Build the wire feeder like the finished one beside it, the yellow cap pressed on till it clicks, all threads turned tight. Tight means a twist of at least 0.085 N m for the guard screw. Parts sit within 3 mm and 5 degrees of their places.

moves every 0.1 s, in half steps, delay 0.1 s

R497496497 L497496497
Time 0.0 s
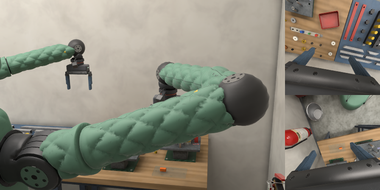C515 R519616545500600500402500519110e550552421 L410603664500600500402500519110e300572605

R497494497 L497494497
R499486497e505494515 L496486498e518496503
R499474497e505482515 L496474498e516484502
R497462497e505470515 L497462497e516470502
R495456496e505464515 L497456497e518466503
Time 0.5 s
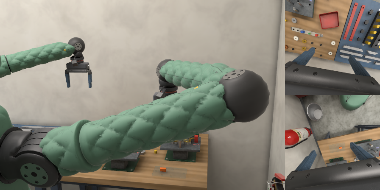C515 R520612545500600500402500519110e550548421 L410599664500600500402500519110e300568605

R497446497e505458515 L497446497e521460502
R499442497e504456517 L498444499e521458502
R499446497e504458517 L498446499e521458502
R497452497e504460517 L498452499e519462501
R497458497e504462517 L496458498e516464502
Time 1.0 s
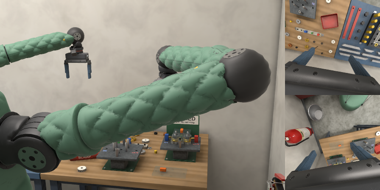C515 R520598544500600500402500519110e550536421 L411586665500600500402500519110e301556605

R497456497e506464517 L497458497e516466502
R497452497e506462517 L497454497e518462503
R497450497e504458517 L497450497e518460503
R497452497e504458517 L496452498e518460503
R497452497e504460517 L496452498e518462503
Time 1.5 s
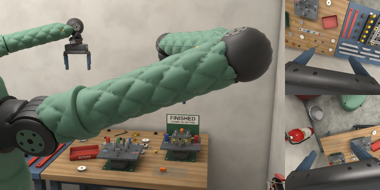C515 R519587544500600500402500519110e550525421 L410575664500600500402500519110e300544605

R499452497e504460517 L497452497e519462501
R499456497e504462517 L497456497e518464503
R497456497e506462517 L497458497e518466503
R497454497e506460517 L496456498e518464503
R497452497e506460517 L496452498e518462503
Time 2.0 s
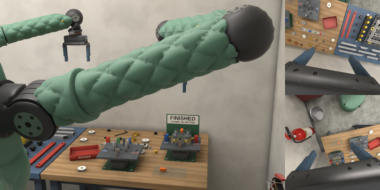C515 R520576545500600500402500519110e550513421 L411564664500600500402500519110e300533605

R497450497e504458517 L497450497e521460502
R497454497e504460517 L497454497e521462502
R497456497e506462517 L497456497e521464502
R497462497e508466518 L496462498e518468503
R497470497e508470518 L496470498e518472503
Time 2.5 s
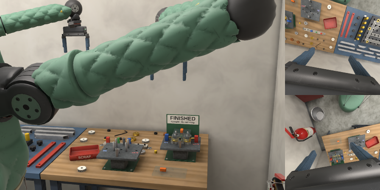C515 R520565545500600500402500519110e550502421 L410552664500600500402500519110e300522605

R497482497e506482517 L497484497
R497492497e506498517
hold
hold
hold
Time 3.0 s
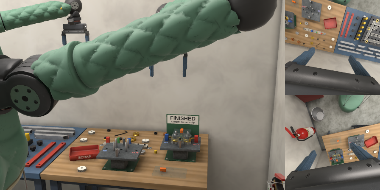C515 R520564545500600500402500519110e550500421 L411551665500600500402500519110e300520605

hold
B501500500
B506499500
B512498500
B519496500
B524496500
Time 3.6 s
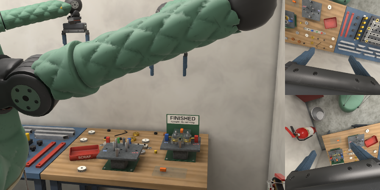C515 R520563547500600500402500519110e552500426 L411550667500600500402500519110e302520610

B528495500
B530495500
B531494500
B529495500
B527495500
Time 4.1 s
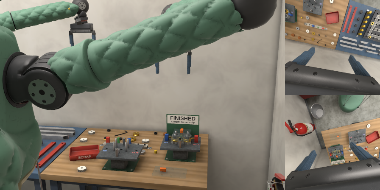C515 R526564562500600500402500519110e557500440 L417551682500600500402500519110e307520624

L496494494 B522496500
B518497500
B511498500
hold
hold
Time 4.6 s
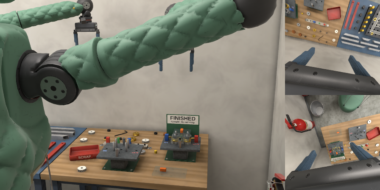C515 R530564571500600500402500519110e560500446 L421551691500600500402500519110e309519631

hold
hold
hold
hold
hold
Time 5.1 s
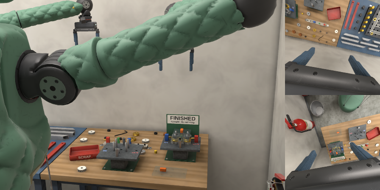C515 R529563570500600500402500519110e560500447 L420551690500600500402500519110e310520631

hold
hold
R496496494 L494494493
hold
R500498496
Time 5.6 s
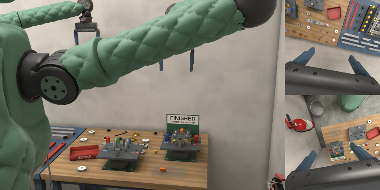C515 R529564570500600500402500519110e560500447 L420551690500600500402500519110e310520631

R503502497500502500500
R507506499e512522513
R510508497501504503500e514530512 L498498499
R512510496503504503500e513534510
R515512495503504503500e514534508
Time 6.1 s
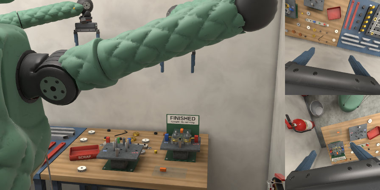C515 R532566570498600500402498521110e561504446 L421551691500600500402500519110e310520631

R517518496501504503500e517544511
R518520499501506503500e519548512
R519526501503506503500e520558515
R518528503503506503500e521564517
R517534505503506503500e522572520
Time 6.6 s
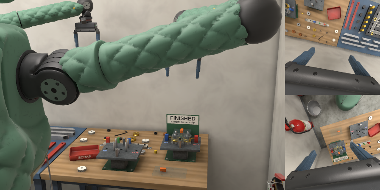C515 R537572571495600503404495526110e564513444 L420551690500600500402500519110e310520631

R517536507500506504500e523578522
R515540510500504504500e524582527
R512542513500504504500e524586527
R508542516503504503500e521588534
R504548521500504504500e522594537
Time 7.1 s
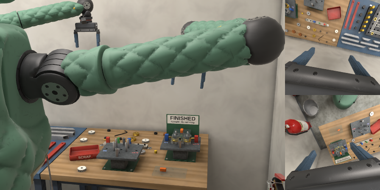C515 R542583574491600504405490530110e567527447 L421551690500600500402500519110e310520631

R498548525500502504500e520588542
R495548528e517584548
R491546533499500502500e515582554
R488546536
R484544539
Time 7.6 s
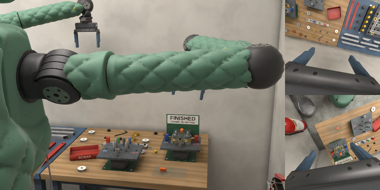C515 R542596582487599504406487532110e571544456 L421551690500600500402500519110e310520631

R481542542500500500500e508568566 Le523508503
R478540543500498500500e505560567
R473538550501496498500e503558577
R467538554499494497500e502552585
R469532550e499542577
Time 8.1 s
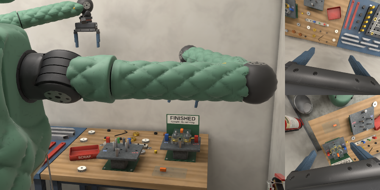C515 R537608594488599503405487530110e572556470 L420551690500600500402500519110e310520631

R470524546500496496500e497530576
R472524543498494495500e496528574
R470516542500494494500e495526571
R471514540500496494500e493520571
R474512537500496494500e492514568
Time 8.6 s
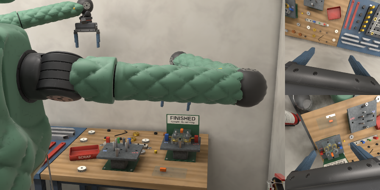C515 R530615606491600501404491526110e571561485 L421551690500600500402500519110e310520631

R475508535499494493500e492514563
R476506531500494494500e491510559
R478504528500496494500e491504559
R482502523500498496500e492502553
R485498522500498496500e491502550
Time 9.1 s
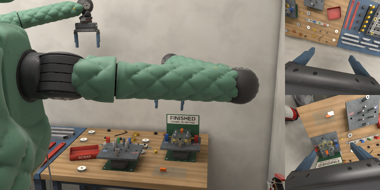C515 R525618615497600500402497522110e570561497 L420551690500600500402500519110e310520631

R487500516500498496500
R488498513502498496500
R491498507502498496500
R494496504
hold
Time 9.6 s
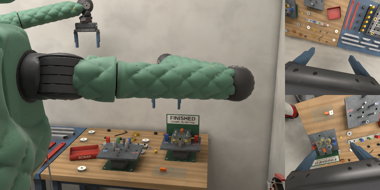C515 R523618619500600500402500520110e569561501 L421551690500600500402500519110e310520631

hold
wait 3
R494494498
R495492496
hold
hold
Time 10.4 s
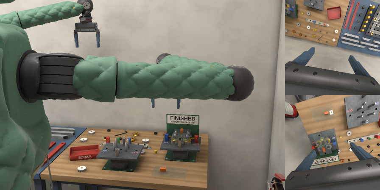C515 R522618619500600500402500520110e569561501 L421551690500600500402500519110e310520631

R496496498
hold
R503498508500500500460
R516500524500500500460
R531506545500500500460e487510549
R547514566500500500460e483512562
R553526577500500500473e480514572
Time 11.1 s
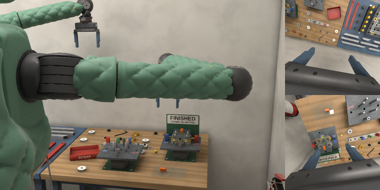C515 R527619626500600500402500520068e568562507 L420551690500600500402500519110e310519631

R558536582e476524576
R558540582 L497494497
R555546576
R552552573
R551556570
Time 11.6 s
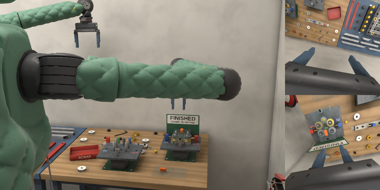C515 R543630647499600499402499520044e562567523 L421551690500600500402500519110e309520631

R551558570
R551564572e451532590
R548568569
R547570566
R544576561
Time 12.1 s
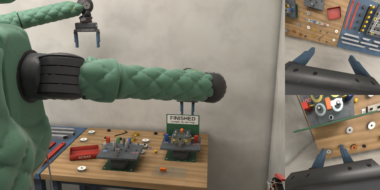C515 R556647666499600499402499520044e553574541 L421551690500600500402500519110e309520631

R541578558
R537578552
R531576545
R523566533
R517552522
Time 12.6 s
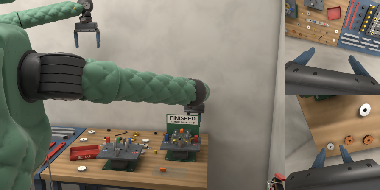C515 R567668680499600499402499520044e537584560 L421551690500600500402500519110e309520631

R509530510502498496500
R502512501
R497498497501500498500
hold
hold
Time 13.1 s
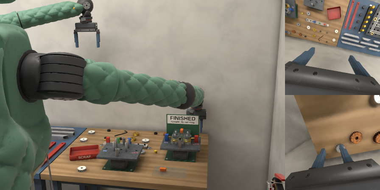C515 R569674683500600500402500520044e533586563 L421551690500600500402500519110e309520631

R496494498
R492484503507502499500
R485470509512506496500e492494510
R482440512519508497500e512482496
R478412517521510496500e518476488
